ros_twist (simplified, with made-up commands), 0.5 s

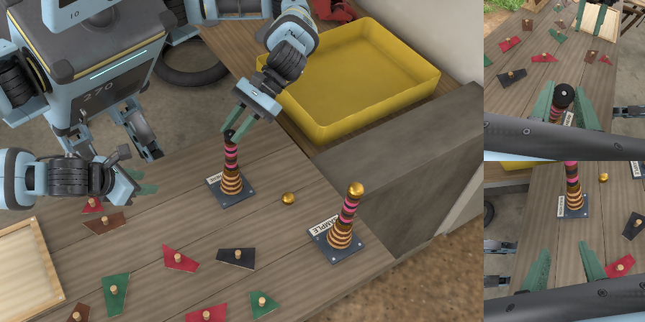R 487 -148 187, 0 70 -71, 100 0 0, 41. L 531 68 228, -1 -81 -59, -100 1 0, 28. Base. Camera 1081 -413 1033, -46 43 -78, 67 74 1

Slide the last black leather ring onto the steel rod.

right_twist: {linear: {x: 0.000, y: 0.000, z: 0.000}, angular: {x: 0.00, y: 0.00, z: 0.00}}
right_gripper: {position: 0.041}
left_twist: {linear: {x: 0.000, y: -0.001, z: -0.007}, angular: {x: 0.00, y: 0.00, z: 0.00}}
left_gripper: {position: 0.019}
cmd_vel: {linear: {x: 0.000, y: 0.000}, angular: {z: 0.000}}
